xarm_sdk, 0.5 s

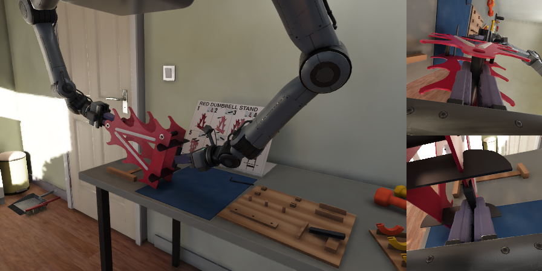R 275 56 101, -1 96 -28, 100 1 0, 9. L 241 336 193, 19 -93 -30, 0 -31 95, 14. Base. Camera -415 -477 400, 82 52 -24, 54 -84 4
right.set_servo_cartesian([274.7, 56.4, 100.8, 179.3, -73.5, 91.3])
right.set_gripper_position(79)
left.set_servo_cartesian([241.2, 336.2, 192.9, 107.5, -3.5, 10.4])
left.set_gripper_position(131)
base.move(0.0, 0.0, 0.0)

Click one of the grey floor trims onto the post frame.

right.set_servo_cartesian([274.4, 71.9, 105.4, 179.3, -73.6, 91.4])
right.set_gripper_position(0)
left.set_servo_cartesian([242.3, 328.1, 192.4, 107.4, -3.5, 10.2])
left.set_gripper_position(0)
